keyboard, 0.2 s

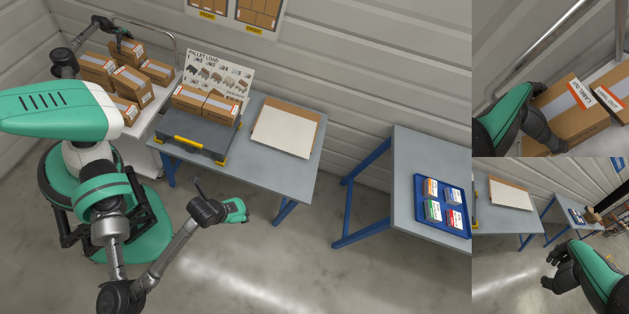R 64 795 253, -1 100 1, 90 0 43, 30, tips 15 24 125, 21 70 125, 4 70 125, -12 70 122, -28 72 109. L -564 992 1339, 1 100 0, -37 0 -93, 96, tips 16 15 121, 21 -112 120, 3 -111 124, -13 -111 119, -28 -104 102. Base. Camera 1160, 9 85 51, 99 -11 0

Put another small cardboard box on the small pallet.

L> r18
